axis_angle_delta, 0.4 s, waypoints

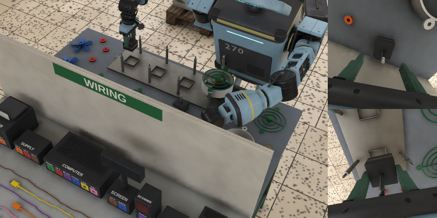R 231 -558 158, 0 0 -100, 100 4 0, 56. L 652 84 116, 11 1 -99, -20 98 -1, 78. Base. Camera 1595 431 1445, -59 -34 -73, -51 86 1

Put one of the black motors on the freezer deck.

right position: -1.6 -0.6 -7.3; rotation: 0.03 -0.01 -1.00 1.9; gripper: 4.4
left position: 0.0 0.0 0.0
base: 0.0 0.0 0.0
